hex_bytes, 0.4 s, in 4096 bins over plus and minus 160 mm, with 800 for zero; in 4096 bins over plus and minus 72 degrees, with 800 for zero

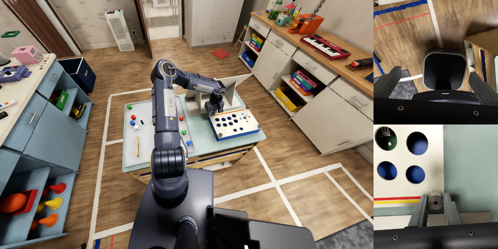R 172 685 534, 0 100 0, -96 0 -28, 23. L -467 379 -148, 0 100 0, 12 0 99, 110. Base. Head -83 57. Camera 755, 0 83 55, 100 0 0

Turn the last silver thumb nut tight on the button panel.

7F68018027FF800D1FFFF800800800800800800000800800800800800
